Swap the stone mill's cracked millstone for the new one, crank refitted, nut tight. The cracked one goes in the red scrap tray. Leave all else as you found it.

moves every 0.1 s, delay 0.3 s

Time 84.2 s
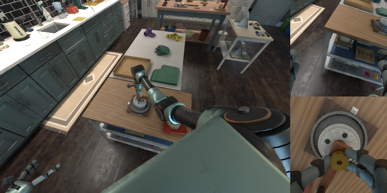C552 R486668391500600500483500598020t500481645i512517646m488518646e523607320 L371664272517550585598482491126t500575645i512426647m488426647e396595163 E470552

R500501500500559500500
R500501500500559500500
R500501500500559500500
R501501500500559500500
R501501500500559501500
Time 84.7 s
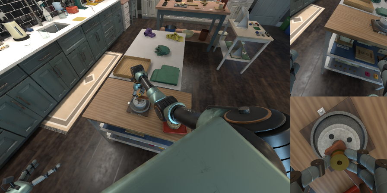C552 R486668391500600500577500564020t500481645i512518646m488518646e523606321 L371664272517550585598482491126t500575645i512426647m488426647e396595163 E470552

R501501499500560501500
R500501499500559500500
R500501499500556500500
R500500499500536500500
R500501499500514500500
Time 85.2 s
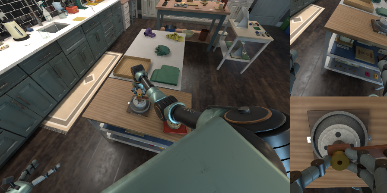C552 R486668391500600500594500466020t500481645i512518646m488518646e523606321 L371664272517550585598482491126t500575645i512426647m488426647e396595163 E470552

hold
hold
Rt500516494i500488496m500487496
Rt500505498i500496499m500496499
Rt500499500i500501500m500501500
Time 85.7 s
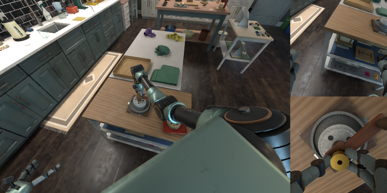C552 R486668391500600500564500423021t500481645i512519646m488519646e522606321 L371664272517550585598482491126t500575645i512426647m488426647e396595163 E470552

Rt500498500i500502500m500502500
Rt500497500i500503500m500503500
Rt500496500i500503500m500503500
Rt500494500i500506500m500506500
Ri500506500
Rt500496500i500504500m500503500
hold
R502499499500497500500
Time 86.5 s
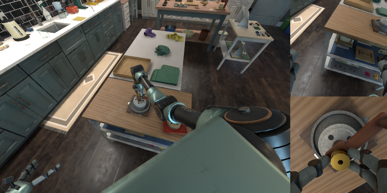C552 R486669391500600500564500423030t500476645i512523646m488524646e523606320 L371664272517550585598482491126t500575645i512426647m488426647e396594162 E470552

R502498499500477500500
R501497499500455500500
R501497499500444500500
R501498499500443500500
R502499499500441500500
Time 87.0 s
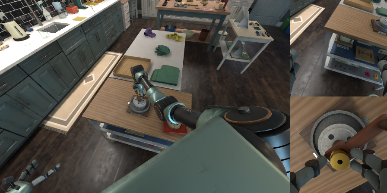C552 R486669391500600500573500431038t500472645i512527646m488527646e523606320 L371664272517550585598482491126t500575645i512426647m488426647e396594162 E470552

R502499499500442500500
R502499499499442500500
R501499499499441500500
R501499499500441501500
R502500499500442501500
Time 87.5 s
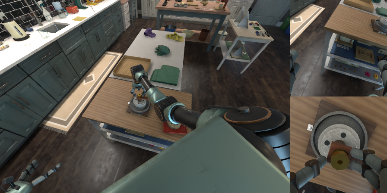C552 R486668391500600500596500527038t500472645i512527646m488527646e523607320 L371664272517550585598482491126t500575645i512426647m488426647e396594162 E470552

R502499499500442500500
R502499499500442500500
R501499499500441500500
R502499500500441500500
R502499500500440500500
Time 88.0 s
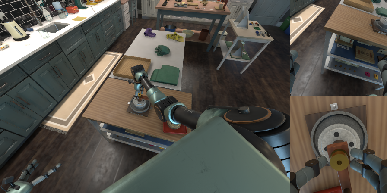C552 R486668390500600500516500599038t500472645i512527646m488527646e523607320 L371664272517550585598482491126t500575645i512426647m488426647e396594162 E470552

R502499500500440500500
R502499500500442500500
R502499500500442501500
R501499500500441500500
R501499500500442500500
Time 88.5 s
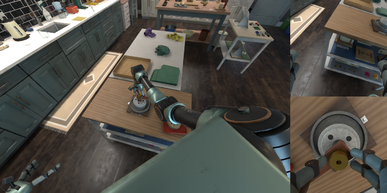C552 R486668391501600500422500562038t500472645i512527646m488527646e523607320 L371664272517550585598482491126t500575645i512426647m488426647e396594162 E470552

R501499500500441500500
R502499500500441500500
R501499499500441500500
R501499499500441500500
R500499500500441500500
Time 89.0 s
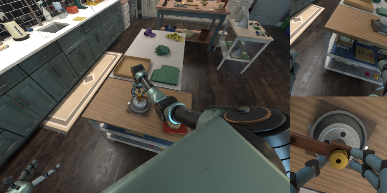C552 R486668391500600500404500473038t500472645i512527646m488527646e523607320 L371664272517550585598482491126t500575645i512426647m488426647e396594162 E470552

R501500500500442500500
R501499500500441500500
R501500499500446500500
R501499499500465500500
hold
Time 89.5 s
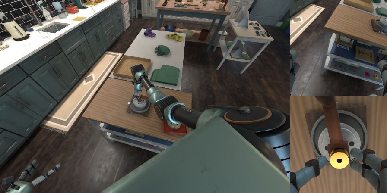C552 R486668391500600500476500403038t500472645i512527646m488527646e523606320 L371664272517550585598482491126t500575645i512426647m488426647e396594162 E470552

hold
R501499499500500500500
hold
Rt500503500i500496500m500497500
Rt500511500i500488500m500489500
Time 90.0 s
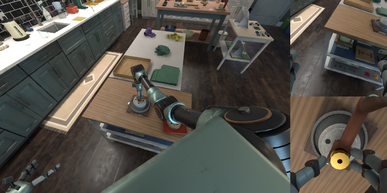C552 R486668391500600500527500404038t500472645i512527646m488527646e523606320 L371664272517550585598482491126t500575645i512426647m488426647e396594162 E470552

hold
Rt500511500i500489500m500489500
Rt500503498i500497498m500499499
Rt500512494i500490495m500493496
R501500500500504500500t500514493i500489495m500491496
R501499500500523500500m500492497
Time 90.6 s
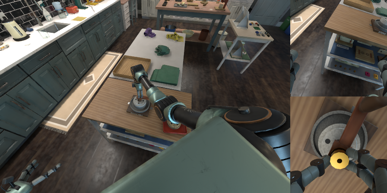C552 R486668391500600500527500404023t500479646i512520648m488519647e523606320 L371664272517550585598482491126t500575645i512426647m488426647e396594163 E470552

R502499499500544500500t500515495i500487496m500490497
R502499499500556501500
R502499499500559500500
R502499499500560500500t500517493i500485495m500488496
R501499498500559500500t500519491i500483494m500487495
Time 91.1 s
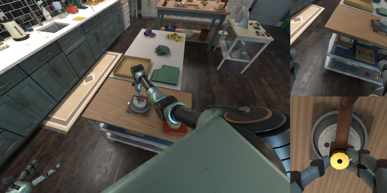C552 R486668391500600500476500403021t500480645i512520646m488518646e523606320 L371664271517550585598482491126t500575645i512426647m488426647e396594162 E470552

R501499498500558500500t500522490i500482493m500485494
R501499498500559500500m500486495
R501499498500558500500
R500499498500558500500
R500499498500559500500
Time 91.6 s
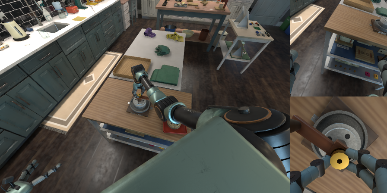C552 R486668391500600500407500463020t500481645i512519646m488517645e523606320 L371664271517550585598482491126t500575645i512426647m488426647e396594162 E470552

R499499498501558500500
R499499498501558500500
R499499499500559501500
R499499499500558501500
R499499499500559500500
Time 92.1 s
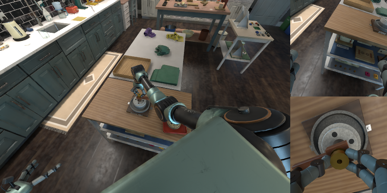C552 R487668391501600500429500570020t500481645i512519646m488517646e523607320 L371664272517550585598482491126t500575645i512426647m488426647e396594162 E470552

R499499500500558500500
R499499500500558500500
R499499500501559500500
R499499501501560500500
R499499501501559501500
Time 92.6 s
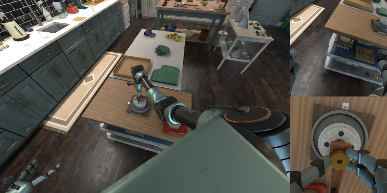C552 R486668390500600499513501599020t500481645i512519646m488518646e523607320 L371664272517550585598482491126t500575645i512426647m488426647e396595162 E470552

R500499501500559501500
R500499501500558500500
R500499501500558500500
R501499501501559500500
R501499501501560500500
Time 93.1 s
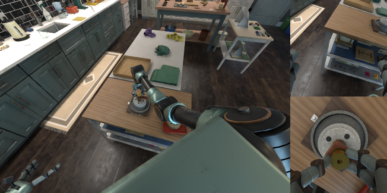C552 R486669391500600500593500537020t500481644i512519646m488518646e523607320 L371664272517550585598482491126t500575645i512426647m488426647e396595163 E470552

R501499501500559500500
R501499501500555500500
R501499500500536500500
hold
hold
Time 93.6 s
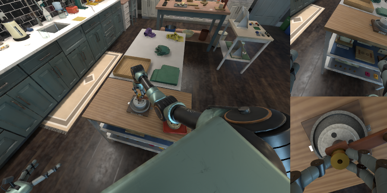C552 R486669391500600500579500438020t500481644i512519646m488518646e523606320 L371664272517550585598482491126t500575645i512426647m488426647e396595163 E470552

hold
Rt500519492i500484495m500486495
Rt500509497i500493498m500494498
Rt500499500i500501500m500501500
Rt500498500i500501500m500502500
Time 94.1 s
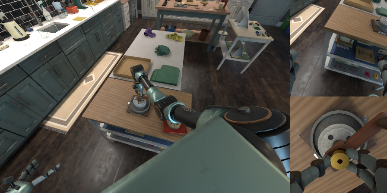C552 R486669391500600500564499423020t500481644i512519646m488518646e523606321 L371664272517550585598482491126t500575645i512426647m488426647e396594162 E470552

R502499500t500497500i500502500m500503500
Rt500497500i500503500m500503500
Rt500495500i500505500m500506500
Rt500495500m500506500
hold
Rt500498501
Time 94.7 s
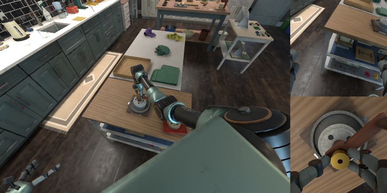C552 R486668391500600500564500423028t500477645i512523647m488522646e523606321 L371664272517550585598482491126t500575645i512426647m488426647e396594162 E470552

hold
R501499499500484501500
R501499499500461501500
R501499499500447500500
R501499498500442500500
R501499498500441500500
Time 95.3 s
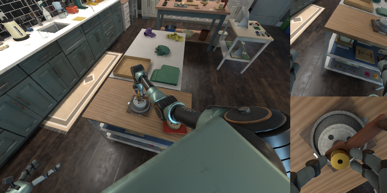C552 R486668391500600500575500434037t500472646i512527647m488527646e523606320 L371664272517550585598482491126t500575645i512426647m488426647e396594162 E470552

R501500498500441500500
R501500499500442500500
R502499499500441501500
R502499499500441501500
R502499499500442500500
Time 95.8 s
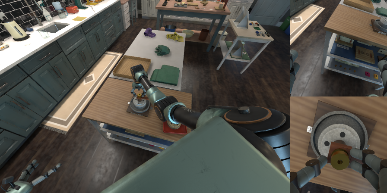C552 R486668391500600500598500520037t500472646i512527647m488527646e523606320 L371664272517550585598482491126t500575645i512426647m488426647e396594162 E470552

R501499499500441500500
R501499499500442500500
R502499499500441500500
R502499500500441500500
R502499500500442500500
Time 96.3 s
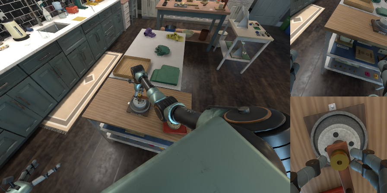C552 R486668390500600500531500595037t500472646i512527647m488527646e523607320 L371664272517550585598482491126t500575645i512426647m488426647e396594162 E470552

R502499500500441501500
R502499500500442501500
R502499500500441500500
R501499500500442500500
R501499500500441500500
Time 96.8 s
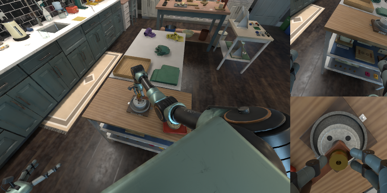C552 R486669390500600500425500567037t500472646i512527647m488527646e523607320 L371664272517550585598482491126t500575645i512426647m488426647e396594162 E470552

R501499500500442500500
R502499500500443500500
R501499500500442500500
R501499500500442500500
R501499499500441500500
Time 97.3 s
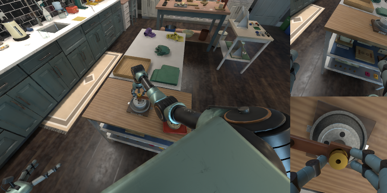C552 R486668391500600500402500479037t500472646i512527647m488527646e523606320 L371664272517550585598482491126t500575645i512426647m488426647e396594162 E470552

R501499499500441500500
R501500499500442500500
R500499500500442500500
R501499499500457500500
R501499499500480501500
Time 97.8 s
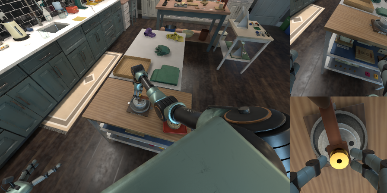C552 R486668391500600500469500405037t500472646i512527647m488527646e523606320 L371664272517550585598482491126t500575645i512426647m488426647e396594162 E470552

hold
R501499500500500500500
hold
hold
Rt500502500i500498500m500499501
